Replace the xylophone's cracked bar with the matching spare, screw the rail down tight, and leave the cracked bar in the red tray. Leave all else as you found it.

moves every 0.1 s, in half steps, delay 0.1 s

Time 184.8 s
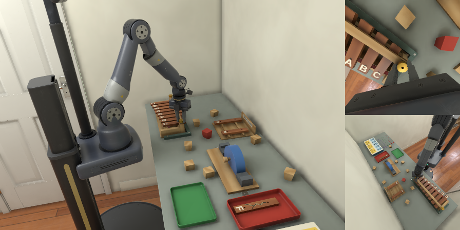C527 R498665551500600500584500445026e459537523

R496502499498606500500
R496502499500606500500
R496502499500608500500
R496502499500606500500
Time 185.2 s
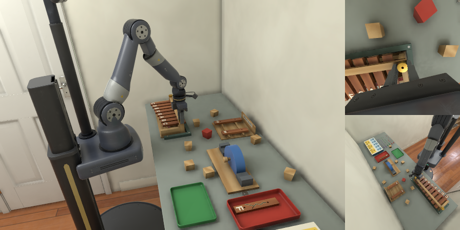C527 R498665551500600500518500402026e459537523

R496502499500608500500
R496502499500608500500
R498502500500608500500
R498502500498606500500
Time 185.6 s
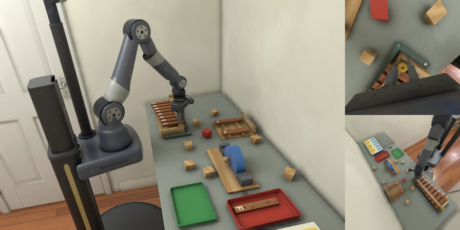C527 R498665551500600500443500418026e459537523

R498502500498606500500
R498502502500608500500
R498502502500608500500
R498502502500606500500
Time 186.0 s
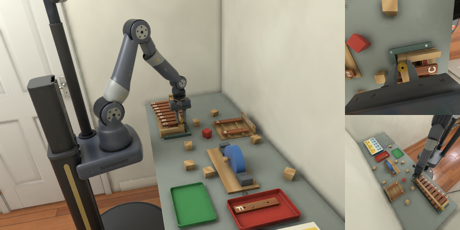C527 R498665551500600500401500483026e459537523

R498502502500606498500
R498502502500602498500
R498502500500562500500
hold
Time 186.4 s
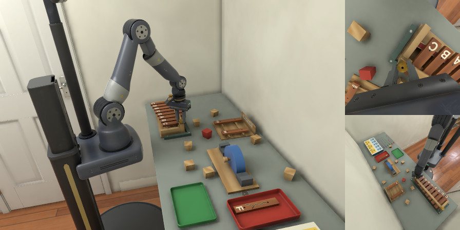C527 R498665551500600500418500557027e459537523

hold
hold
R500498500
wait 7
R500500500500456500514
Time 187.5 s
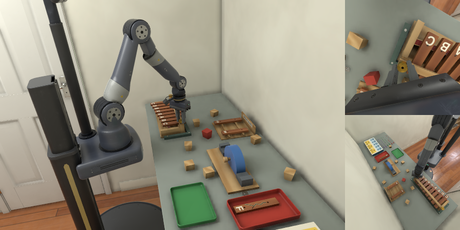C527 R498665551500600500424500565026e459537523

R500502500500410500500
R498502500500390500500
R498500498502390500500
R498498498502392502500
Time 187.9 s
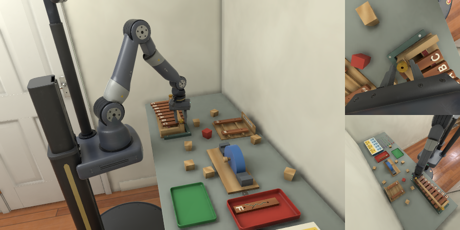C527 R498666551501600500400501507040e459537524

R498498498500390502500
R498500500500388500500
R500500500500390500500
R500498498500390500500
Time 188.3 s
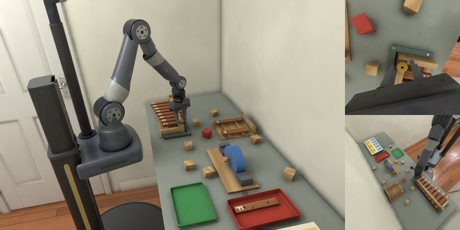C527 R498666551500600500427500431040e459537524

R500498498500390500500
R498498498502390502500
R498500498500392502500
R500500498500390500500
